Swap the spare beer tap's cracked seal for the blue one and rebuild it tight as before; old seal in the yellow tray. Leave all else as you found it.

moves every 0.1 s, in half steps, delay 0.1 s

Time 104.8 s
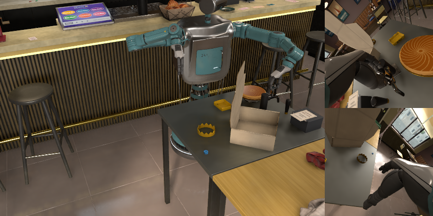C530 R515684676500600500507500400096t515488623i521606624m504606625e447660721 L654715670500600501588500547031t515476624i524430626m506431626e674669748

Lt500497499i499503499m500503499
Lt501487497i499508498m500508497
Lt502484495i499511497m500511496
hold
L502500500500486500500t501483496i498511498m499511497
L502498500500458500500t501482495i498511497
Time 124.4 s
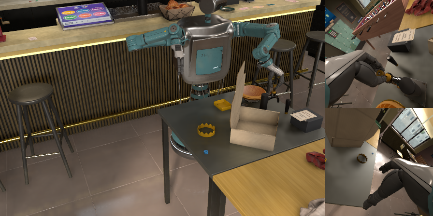C530 R515684676500600500507500400096t515488623i521606624m504606625e447659721 L654713669500600500403500524012t516468624i524442625m506440625e662653740

L500482500t502476491
L498470502t502475490i497513495
L495462503i498514495m500514493e497476504
L491462506500502500500e499474506
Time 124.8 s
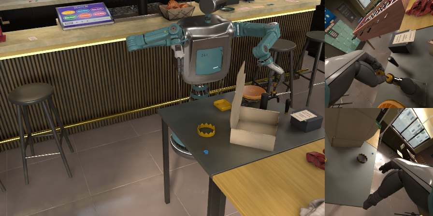C530 R515684676500600500507500400096t515488623i521606624m504606625e447659721 L654709670500600500403500524012t516467624i524442626m506440625e662651741

L479472515t501477491e501480506
L469488523500502500500i497512495m499513494e503490505
L456496531500504500500e503492505
L442500540500508500500t502478492i497511496m499512494e501488504
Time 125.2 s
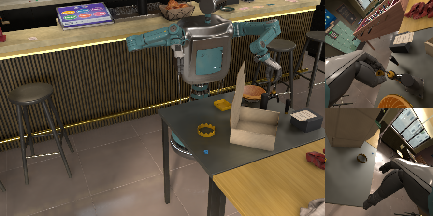C530 R515684676500600500507500400096t515488623i521606624m504606625e447659721 L648705674500600500403500526012t515468624i524443625m506440625e663648742

L421502553500512500500e497484504
L406502560502514500500
L393498554502514502500e470484486
L385500540502514500500e445470478
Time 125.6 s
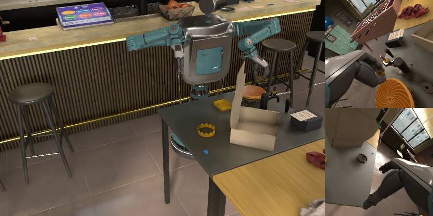C530 R515684676500600500507500400096t515488623i521606624m504606625e447659721 L632705684500600500406500534012t516468624i524443626m507440625e662645742

L381500519500514500500e424474472
L378500500500514500500t502479492
L382504479502512502500
L384508465502514502500e407540461
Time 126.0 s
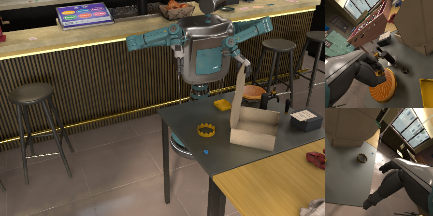C530 R515684676500600500507500400096t515488623i521606624m504606625e447659721 L607705687501600500410501543012t516468624i524443626m507440625e647642736

L391526460500514500500e413568464
L405550463500516500500t502477491e420586469
L434580472500516500500e446588482
L462604483498516502500e475602489
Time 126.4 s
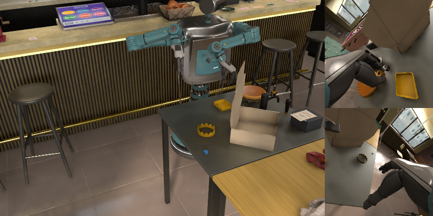C530 R515684676500600500507500400096t515488623i521606624m504606625e447659721 L585715679500600501416500554012t516468624i524443626m507440625e626658728

L485614493498514502500e496604497
L496608497498510500500e505598505
L502582500498508500500e504578509
L502554500e504556509
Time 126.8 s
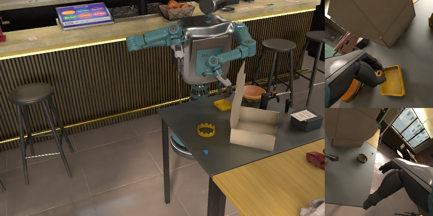C530 R515684676500600500507500400096t515488623i521606624m504606625e447659721 L582734678500600500420500560012t516468624i524443626m507440625e625674728

L502524500e503528505
hold
L500500500
hold
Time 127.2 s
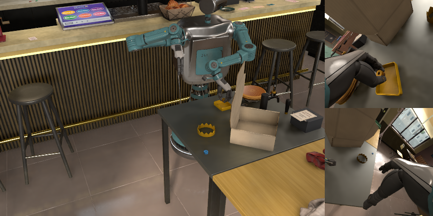C530 R515684676500600500507500400096t515488623i521606624m504606625e447660721 L583739678500600500421500561012t516468624i524443626m507440625e626682729

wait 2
L500512502
L499524504
L500532502e497528508
L500534500e496534509
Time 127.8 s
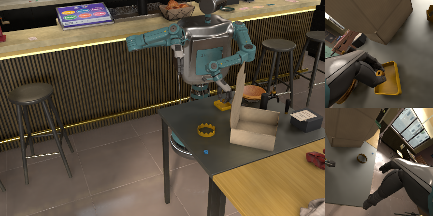C530 R515684676500600500507500400096t515488623i521606624m504606625e447659721 L583742678500600500421500561012t516468624i524443626m507440625e625685730

L500528502e497528508
L500520502
hold
hold
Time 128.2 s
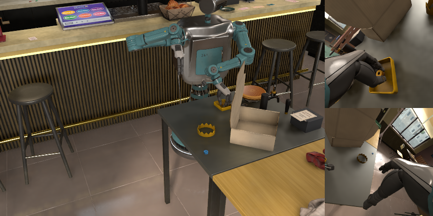C530 R515684676500600500507500400096t515488623i521606624m504606625e447659721 L583747678500600500421500561012t516468624i524443625m507440625e625688731

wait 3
Lt501488497i499506498m499506497
L500502500t500501500i500501500m500501500
Li500499500m500499500
Lt500501500i500498500m500498500
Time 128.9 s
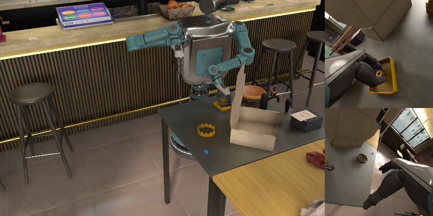C530 R515684676500600500507500400096t515488623i521606624m504606625e447659721 L583747678500600500421500561014t515470624i524443626m506440625e625689731

Lt500501500i500497500m500497500
L500500500t500502500i500496500m500497500
L500486500t500508500i500487500m500492500
L500468500t500512500i500483500m500490500
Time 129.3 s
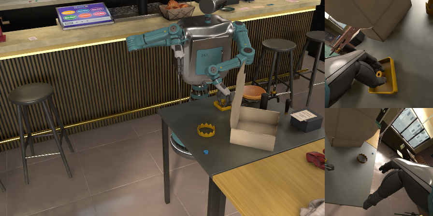C530 R515684676500600500507500400096t515488623i521606624m504606625e447659721 L582747678500600500421500561018t515471624i524441625m507437625e625689731

L500452500t500507500i500489500
L500444500t500502500i500496500
L500442502i500501500
L498442502e503466492
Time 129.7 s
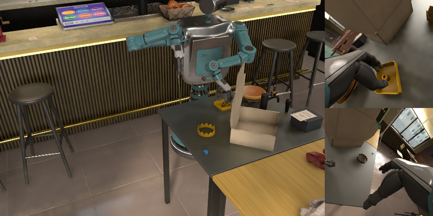C530 R515684676500600500507500400096t515488623i521606624m504606625e447659721 L582738678500600500421500561039t515481624i524426625m507427625e626685730

L495442505t500499500e501456492
L492442511e501448492
L486444524e497442493
L479448537e497438495
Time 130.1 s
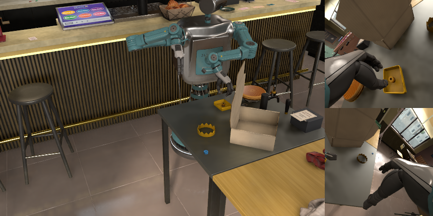C530 R515684676500600500507500400096t515488623i521606624m504606625e447659721 L581725680500600500421500561038t515479624i524427625m507427625e627673728

L482464554e502450498
L497484560e514464501
L538496527e540470503
L569502488e560478507
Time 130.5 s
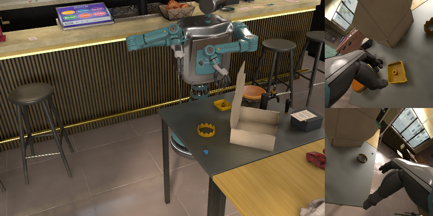C530 R515684676500600500507500400096t515488623i521606624m504606625e447659721 L579719690500600499421500561037t515479624i524427625m507427625e628666728

L562502475502498500500
L535500484
hold
L502498498
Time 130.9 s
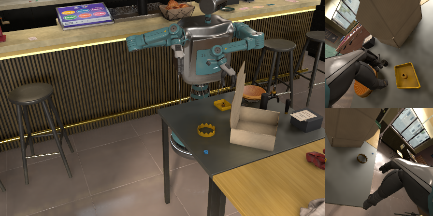C530 R515684676500600500507500400096t515488623i521606624m504606625e447660721 L590719687500600500420500560037t515479624i524427625m507427625e637663729

hold
hold
L500500500
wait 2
B501498499
B503493496
B507486492
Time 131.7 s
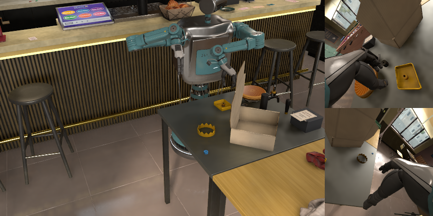C530 R515684676500600500507500400096t515488623i521606624m504606625e446660721 L590718687500600500420500560037t515479624i524427625m507427625e637663729

B511479487
B515471483
B518465479
B521459475
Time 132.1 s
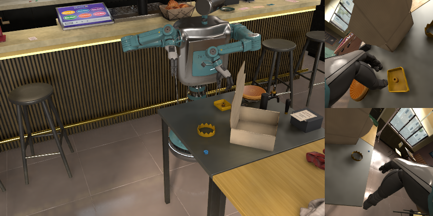C530 R501684670500600500503500400096t515488623i521606624m504606625e432660717 L576718677500600500423500564037t515479624i524427625m507427625e623663715

B524453472
B526448470
B527445467
B528442465
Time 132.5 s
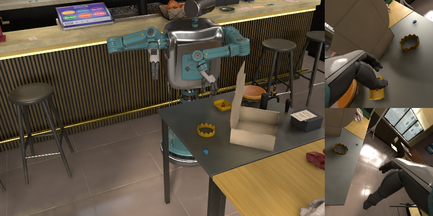C530 R477684660500600500495500400096t515488623i521606624m504606625e414660713 L552719662500600500428500569037t515479624i524427625m507427625e604663698

B530439464
B531437463
B531437462
B530438463
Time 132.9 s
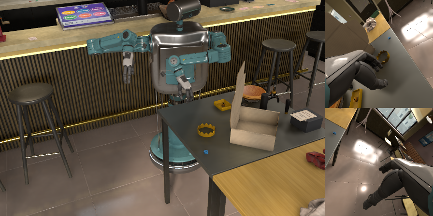C530 R440684649500600500484500401096t515488623i521606624m504606625e384660709 L515719643500600500436500577037t515479624i524427625m507427625e571663673

B530439464
B529441465
B527444467
B525448469
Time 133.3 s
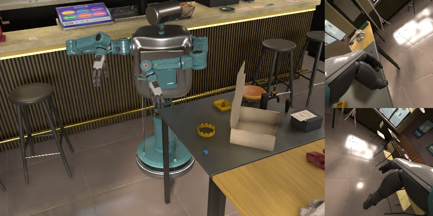C530 R402684643500600500473500404096t515488623i521606624m504606625e352660708 L476719628500600500445500583037t515479624i524427625m507427625e534663652

B524453472
B521458475
B518464478
B515470482
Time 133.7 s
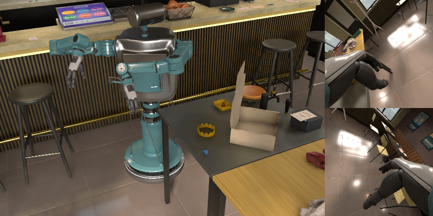C530 R368684640500600500464500407096t515488623i521606624m504606625e323660711 L441719619500600500453500588037t515479624i524427625m507427625e499663636

B512477486
B508485491
B504492495
hold
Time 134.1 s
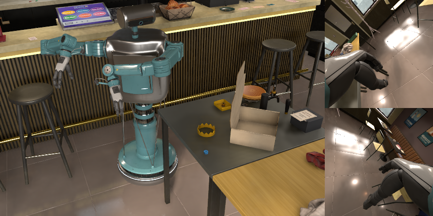C530 R356684641500600500461500408096t515488623i521606624m504606625e316660712 L427719616500600500456500590037t515479624i524427625m507427625e489663632

hold
hold
hold
hold
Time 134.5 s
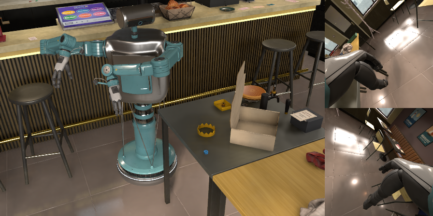C530 R355684641500600500460500408096t515488623i521606624m504606625e315660712 L427718616500600500457500590037t515479624i524427625m507427625e488663632

L516496499e515484497
L538492495e536466494
L569492490e565452491
L596494487e593458490
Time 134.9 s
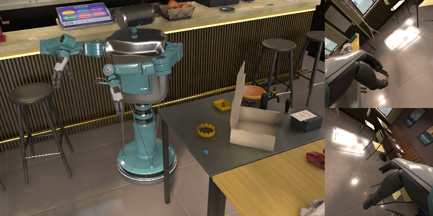C530 R355684641500600500460500408096t515488623i521606624m504606625e315660712 L430718616500600500457500590037t515479624i524427625m507427625e491659631

L615498484e609474493
L621500483500502500500e618486501
L623500484
L623498482
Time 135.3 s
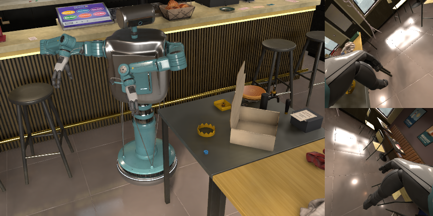C530 R355684641500600500460500408096t515488623i521606624m504606625e315660712 L456717612500600499458500591037t515479624i524427625m507427625e520653631

L620500475
L620500467e617500541
L617500460e611500550
L614500454500502498500e604512555
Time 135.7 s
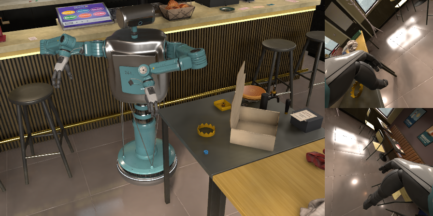C530 R355684641500600500460500408096t515488623i521606624m504606625e315660712 L478717607499600500458500591037t515479624i524427625m507427625e539653636

L611500447
L608502440
L604498431
L601500427
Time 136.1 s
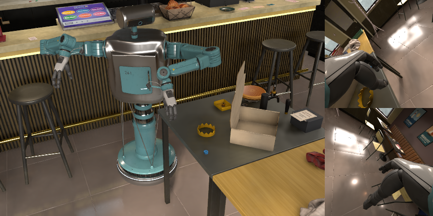C530 R355684641500600500460500408096t515488623i521606624m504606625e315660712 L504717595500600500459500591037t515479624i524427625m507427625e561657650

L597500422e528506527
L594504419500502500500e517506517
L592508419e505506505
L590520421e497510495
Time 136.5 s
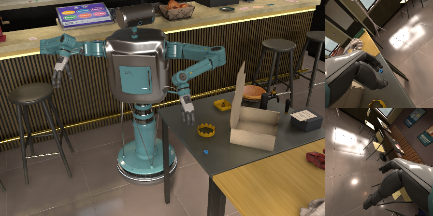C530 R355684641500600500460500408096t515488623i521606624m504606625e315660712 L522717580500600501459499591037t515479624i524427625m507427625e564658654

L583540425
L569564435498502500500
L542586459
L515598484
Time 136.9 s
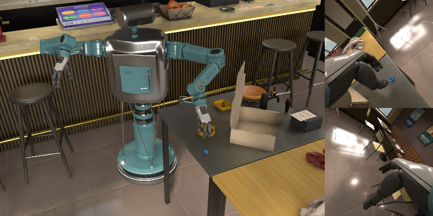C530 R355684641500600500460500408096t515488623i521606624m504606625e315659712 L539725565500600501460499592037t515479624i524427625m507427625e563662652

L500584498
L496556501
L496526501
L498510500
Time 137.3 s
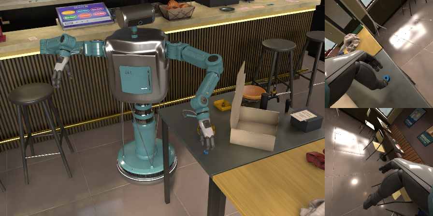C530 R355684641500600500460500408096t515488623i521606624m504606625e315659712 L541742563500600500460500592037t515479624i524427625m507427625e560670649

hold
hold
hold
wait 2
L504510503t500498500i500501500m500501500e500496498
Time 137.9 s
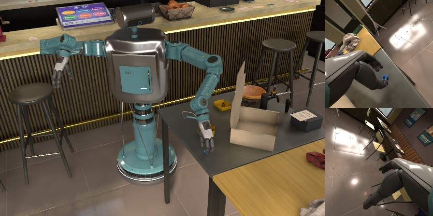C530 R355684641500600500460500408096t515488623i521606624m504606625e315659712 L541743563500600500460500592037t515479624i524427625m507427625e560670649

L505520505t501490498i499505499m500505499
L503526505t500498500i500502500m500501500
L502524502t501490498i500506499m500505499
L502516500t499503501i500499500m500500501
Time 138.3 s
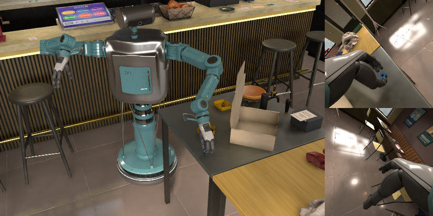C530 R355684641500600500460500408096t515488623i521606624m504606625e315660712 L542747564500600500460500592029t516474624i523430625m507430625e560670649

L500508500500500498500
hold
Lm500499500
Lt500502500
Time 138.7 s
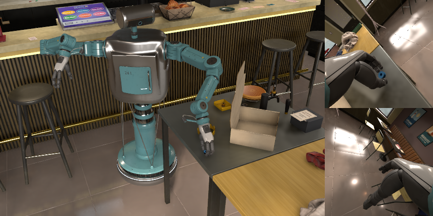C530 R355684641500600500460500408096t515488623i521606624m504606625e315660712 L542748564500600500460500592032t515477624i523430625m507430625e559671648

hold
Lt500502500
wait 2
Lt500495500i500504500m500505500
Lt500490500i500510500
Lm500505500
Lt500496500i500504500m500505500
